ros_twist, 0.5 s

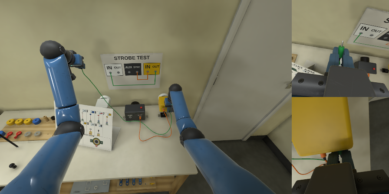R 724 -214 148, 14 0 -99, 0 -100 0, 12. L 761 321 507, 74 0 -67, 0 -100 0, 12. Base. Camera 115 -5 841, 74 -4 -67, -5 -100 0

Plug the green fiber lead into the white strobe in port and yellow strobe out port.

right_twist: {linear: {x: 0.006, y: 0.000, z: 0.000}, angular: {x: 0.00, y: -0.01, z: -0.01}}
right_gripper: {position: 0.024}
left_twist: {linear: {x: 0.000, y: 0.000, z: 0.000}, angular: {x: 0.00, y: 0.00, z: 0.00}}
left_gripper: {position: 0.000}
cmd_vel: {linear: {x: -0.001, y: 0.000}, angular: {z: -0.001}}
